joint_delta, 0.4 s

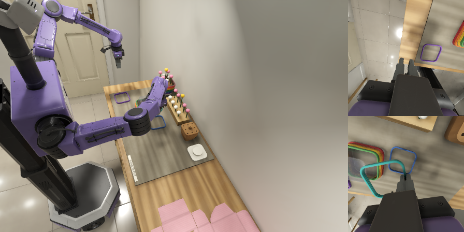R joints 102 17 69 75 -47 -91 63, 568 -59 137, 0 -1 -100, 31 -95 0, 4. L joints 155 43 4 102 -30 -70 26, 482 400 191, 0 0 -100, -11 -99 0, 14. Torso joints 756. Base. Camera 184 -753 989, 40 54 -74, 87 -48 12

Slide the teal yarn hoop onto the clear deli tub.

R497338474391543528753496 L501500500500501499500500 B500500500
